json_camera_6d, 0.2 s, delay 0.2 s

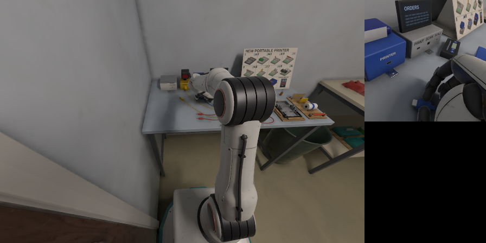R 143 -174 926, -18 36 92, 89 -33 31, 0, tips 25 51 153, 28 83 156, 9 62 93, -14 58 83, -30 58 75. Base. Camera 562, 0 -68 -73
{"arm": {"position": [0.143, -0.174, 0.926], "rotation": [-0.413, -0.873, 0.259, 0.892, -0.331, 0.306], "gripper": 0.000, "thumb": [0.025, 0.051, 0.153], "index": [0.028, 0.083, 0.156], "middle": [0.009, 0.062, 0.093], "ring": [-0.014, 0.058, 0.083], "little": [-0.030, 0.058, 0.075]}, "base": [0.000, 0.000, 0.000]}

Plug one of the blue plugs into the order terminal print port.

{"arm": {"position": [0.207, -0.223, 0.945], "rotation": [-0.222, -0.925, 0.309, 0.973, -0.187, 0.138], "gripper": 0.000, "thumb": [0.027, 0.071, 0.143], "index": [0.030, 0.065, 0.146], "middle": [0.009, 0.064, 0.089], "ring": [-0.015, 0.061, 0.080], "little": [-0.031, 0.059, 0.072]}, "base": [0.000, 0.000, 0.000]}
